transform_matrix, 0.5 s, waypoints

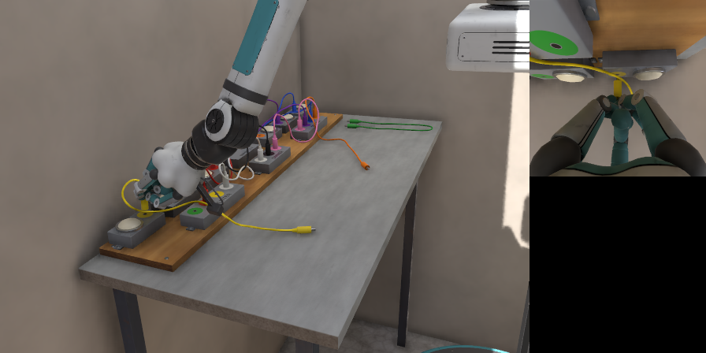R 669 385 85, 79 0 -62, 51 56 65, 19, tips 0 21 113, -5 6 129, 4 8 145, 15 -16 87, -10 -2 145. Base. Camera 78 1074 473, 41 -83 -38, -91 -42 -5
matrix: -0.342 0.511 0.788 0.669 0.828 0.561 -0.005 0.385 -0.445 0.651 -0.615 0.085; gripper: 0.019; thumb: 0.000 0.021 0.113; index: -0.005 0.006 0.129; middle: 0.004 0.008 0.145; ring: 0.015 -0.016 0.087; little: -0.010 -0.002 0.145
base: 0.000 0.000 0.000

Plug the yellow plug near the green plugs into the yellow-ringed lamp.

matrix: -0.342 0.511 0.788 0.668 0.828 0.561 -0.005 0.384 -0.445 0.651 -0.615 0.077; gripper: 0.020; thumb: 0.000 0.027 0.104; index: -0.015 0.005 0.119; middle: -0.005 0.001 0.138; ring: 0.012 -0.017 0.093; little: -0.002 0.003 0.140
